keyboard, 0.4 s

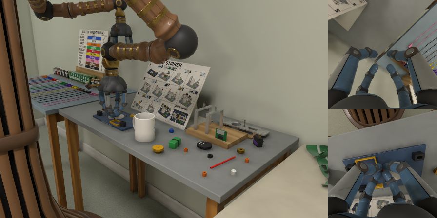R -230 406 1175, 1 100 0, 22 0 98, 7, tips 0 -13 178, 14 0 178, 0 14 178, -13 0 178. L -242 186 1580, 0 100 0, -76 0 -65, 42, tips 0 31 179, 31 0 179, 0 -31 179, -31 0 179. Base. Camera 452, 0 31 95, 100 -1 0

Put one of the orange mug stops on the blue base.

R> a1 f8 s1 j1 x7
